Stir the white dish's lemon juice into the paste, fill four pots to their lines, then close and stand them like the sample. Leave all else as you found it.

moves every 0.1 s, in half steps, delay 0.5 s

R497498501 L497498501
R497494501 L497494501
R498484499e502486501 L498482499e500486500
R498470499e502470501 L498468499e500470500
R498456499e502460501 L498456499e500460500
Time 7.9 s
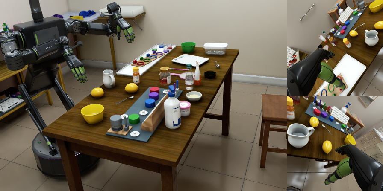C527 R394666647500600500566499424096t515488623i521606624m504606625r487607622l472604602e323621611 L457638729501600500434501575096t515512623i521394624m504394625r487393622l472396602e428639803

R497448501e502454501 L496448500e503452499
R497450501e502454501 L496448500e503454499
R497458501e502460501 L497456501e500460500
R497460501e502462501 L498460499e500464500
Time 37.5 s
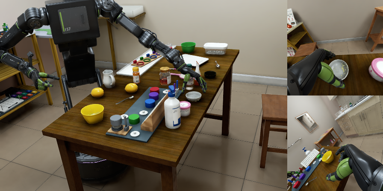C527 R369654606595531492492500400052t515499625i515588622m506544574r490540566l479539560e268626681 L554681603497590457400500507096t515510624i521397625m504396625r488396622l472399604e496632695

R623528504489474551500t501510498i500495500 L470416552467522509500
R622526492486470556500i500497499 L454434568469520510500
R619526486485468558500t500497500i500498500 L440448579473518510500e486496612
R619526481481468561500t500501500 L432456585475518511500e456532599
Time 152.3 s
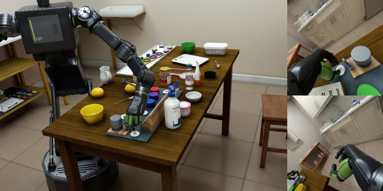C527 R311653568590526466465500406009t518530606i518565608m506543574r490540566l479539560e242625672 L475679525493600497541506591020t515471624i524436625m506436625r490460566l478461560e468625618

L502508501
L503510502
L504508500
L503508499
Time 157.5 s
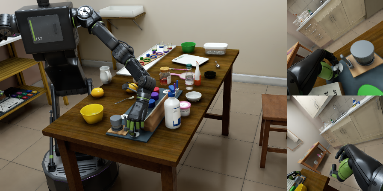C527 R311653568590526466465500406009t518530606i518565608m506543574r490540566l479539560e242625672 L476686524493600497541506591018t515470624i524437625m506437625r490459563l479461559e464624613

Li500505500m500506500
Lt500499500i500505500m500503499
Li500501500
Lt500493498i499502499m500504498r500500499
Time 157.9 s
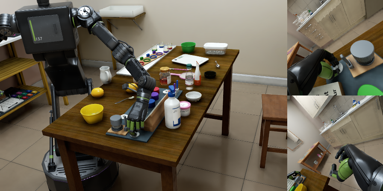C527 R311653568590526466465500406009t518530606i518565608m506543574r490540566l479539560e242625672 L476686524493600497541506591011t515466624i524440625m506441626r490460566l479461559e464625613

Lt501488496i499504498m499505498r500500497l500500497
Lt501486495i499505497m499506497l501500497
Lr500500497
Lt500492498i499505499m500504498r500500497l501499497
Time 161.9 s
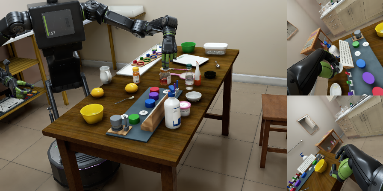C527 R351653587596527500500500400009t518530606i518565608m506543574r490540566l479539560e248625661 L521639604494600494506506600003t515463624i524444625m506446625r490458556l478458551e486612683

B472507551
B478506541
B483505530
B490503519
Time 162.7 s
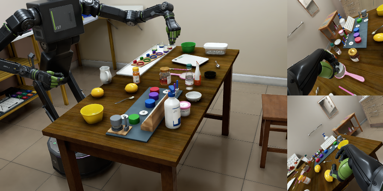C527 R380653619590526534535500406009t518530606i518565608m506543574r490540566l479539560e260625650 L533638694497600492471506595003t515463624i524444625m506446625r490458556l478458551e471612762

hold
Li499506498m500502499r500499499
hold
hold
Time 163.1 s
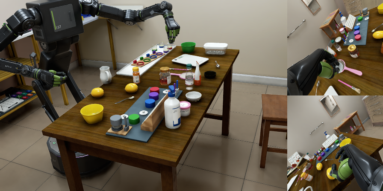C527 R383653622589526537538500408009t518530606i518565608m506543574r490540566l479539560e261625650 L533638702497600492468506594003t515463624i524444625m506446625r490458556l478458551e469612768

hold
hold
L497502521500498500500
L497508545500494500500
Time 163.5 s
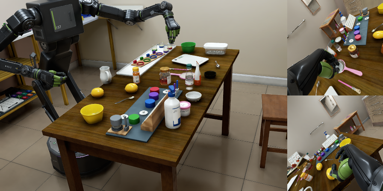C527 R383653622589526537538500408009t518530606i518565608m506543574r490540566l479539560e261625650 L533638702497600493468506594003t515463624i524444625m506446625r490458556l478458551e469611768

L496516574500490500500
L494522594500488500500
L494526610500486500500
L496528615500482500500
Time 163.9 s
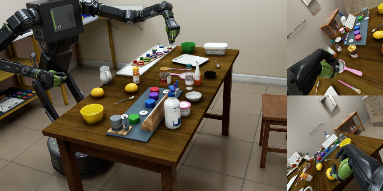C527 R383653621589526537538500408009t518530606i518565608m506543574r490540566l479539560e261625650 L533638702497600493468506594003t515463624i524444625m506446625r490457556l478458551e469611768

L495528620500476500500
L494528619500474500500
L493526616500472500500
L495526613500468500500e449496568
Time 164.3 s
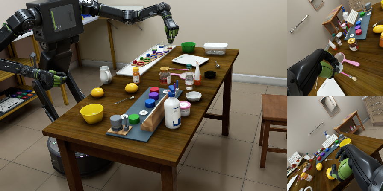C527 R383653622589526537538500408009t518530606i518565608m506543574r490540566l479539560e261625650 L533643719498600493460506592003t515463624i524444625m506446625r490457556l478458551e465614781

L494528614501464503500e446512554
L493532616501462503500t501491497i498507497m500503499e443518546
L494532619502458501500t501489496i498508497
L494532619502452501500t501488496m500504499
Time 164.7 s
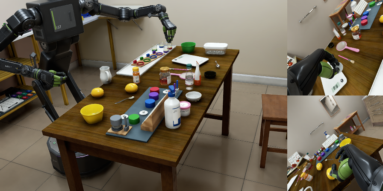C527 R383653622589526537538500408009t518530606i518565608m506543574r490540566l479539560e261625650 L532648742499600492447506585003t515463624i524444625m506446625r490457556l478458551e456613801

L493534621502448501500
L494532619502446501500
L493536612503446502500m500504498
L494538598503450502500
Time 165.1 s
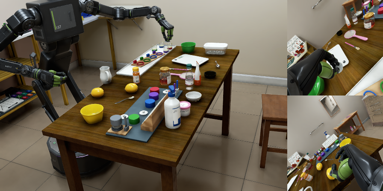C527 R383653622589526537538500408009t518530606i518565608m506543574r490540566l479539560e261625650 L531655769501600491425507565003t515463624i524444625m506446625r490457556l478458551e445614814

L495542576502460501500
L496542551502472501500
L497536526502486501500
L500528507503494499500
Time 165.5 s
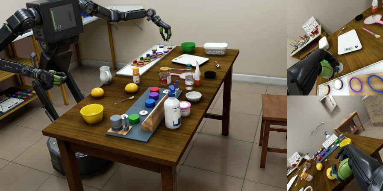C527 R383653622589526537538500408009t518530606i518565608m506543574r490540566l479539560e261625650 L530661795504600492406507532002t515462624i524444625m506446626r490457556l478458551e433618820

L500516500
L499506497
hold
hold
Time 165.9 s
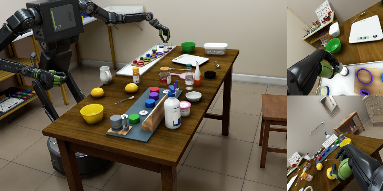C527 R383653622589526537538500408009t518530606i518565608m506543574r490540566l479539560e261625650 L530670810505600494400506507002t515462624i524444625m506446626r490457556l478458551e428622821

L498498499
hold
hold
L499498497
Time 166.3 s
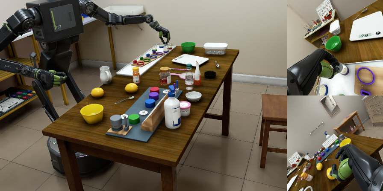C527 R383653622589526537538500408009t518530606i518565608m506543574r490540566l479539560e261625650 L530673811506600495400506506002t515462624i524444625m506446626r490457556l478458551e428624820

hold
hold
hold
hold
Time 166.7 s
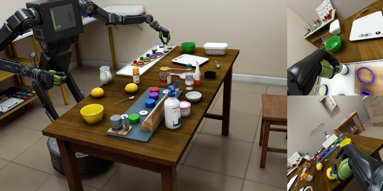C527 R383653622589526537538500408009t518530606i518565608m506543574r490540566l479539560e261625650 L530673811506600495400506506002t515462624i524444625m506446626r490457556l478458551e428624820

L500498496
hold
L500498496
Lt502489497i498509497
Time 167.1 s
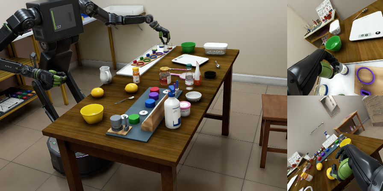C527 R383653622589526537538500408009t518530606i518565608m506543574r490540566l479539560e261625650 L530673811506600495400506506002t515462624i524444625m506446626r490457556l478458551e428624820

hold
hold
L499502497t502492498i498506498m500502499
L499506497t502492497
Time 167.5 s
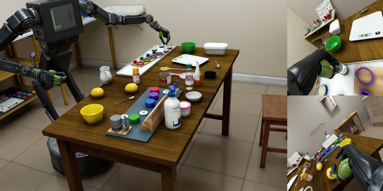C527 R383653622589526537538500408009t518530606i518565608m506543574r490540566l479539560e261625650 L530674810506600495400506506002t515462624i524444625m506446626r490457556l478458551e428624820

L498510496
L500508496i499507497
L503508499
L504508500
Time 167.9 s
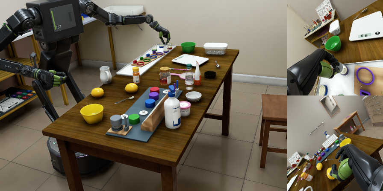C527 R383653622589526537538500408009t518530606i518565608m506543574r490540566l479539560e261625650 L530674810506600495400506506002t515463624i524445625m506446626r490457556l478458551e428624820

L503508502
L502508501
L499510497
L499512497t501491497m500503499
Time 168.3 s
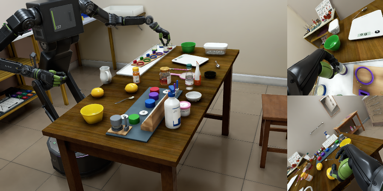C527 R383653622589526537538500408009t518530606i518565608m506543574r490540566l479539560e261625650 L530676810506600495400506506003t516463624i524444625m506446626r490457556l478458551e428625819

L498514499t501489497i498507497
L501500498500500500500t501488496i498508497m500503499
L500500500
hold
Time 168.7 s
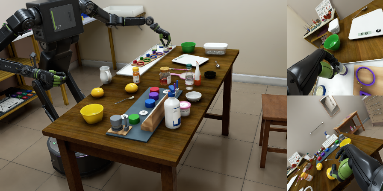C527 R383653622589526537538500408009t518530606i518565608m506543574r490540566l479539560e261625650 L531677810506600495400506506003t516463624i524445625m506447626r490457556l478458551e429625818

hold
hold
hold
hold
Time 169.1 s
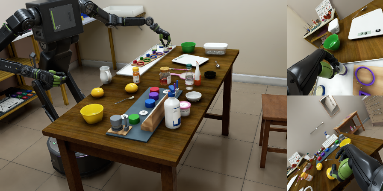C527 R382653622589526537538500408009t518530606i518565608m506543574r490540566l479539560e261625650 L530678810506600495400506506002t515463624i524445625m506447626r490457556l478458551e429625818

hold
hold
hold
hold
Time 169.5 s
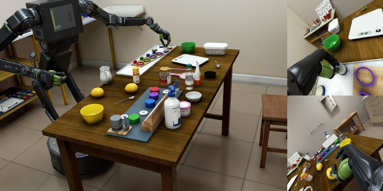C527 R383653622589526537538500408009t518530606i518565608m506543574r490540566l479539560e261625650 L531678810506600495400507506002t515463624i524445625m506447626r490457556l478458551e429625818

hold
hold
hold
hold
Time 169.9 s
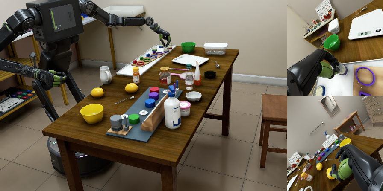C527 R383653622589526537538500408009t518530606i518565608m506543574r490540566l479539560e261625650 L531678810506600495400507506002t515463624i524445625m506447626r490457556l478458551e429625818

hold
hold
hold
hold
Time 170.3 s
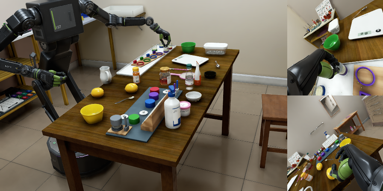C527 R383653622589526537538500408009t518530606i518565608m506543574r490540566l479539560e261625650 L531678810506600495400507506002t515463624i524445625m506447626r490457556l478458551e429625818

hold
hold
hold
hold
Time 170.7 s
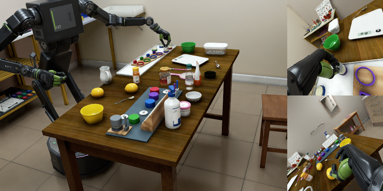C527 R383653622589526537538500408009t518530606i518565608m506543574r490540566l479539560e261625650 L531678810506600495400507506002t515463624i524445625m506447626r490457556l478458551e429625818

hold
hold
hold
hold
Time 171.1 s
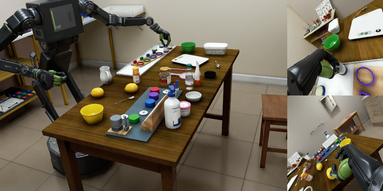C527 R383653622589526537538500408009t518530606i518565608m506543574r490540566l479539560e261625650 L531678810506600495400507506002t515463624i524445625m506447626r490457556l478458551e429625818

hold
hold
hold
hold
